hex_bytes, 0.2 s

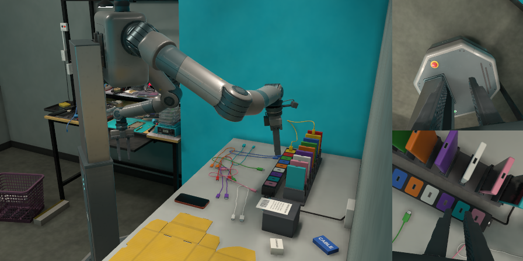R 345 617 1421, 15 99 -1, -13 1 -99, 22. L -414 869 1904, 6 97 -23, 97 0 26, 40. Base. Camera 1605, 0 35 94, 100 0 0

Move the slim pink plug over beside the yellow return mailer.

6B896587880A630ABDD48800800800800800800AF5800800800
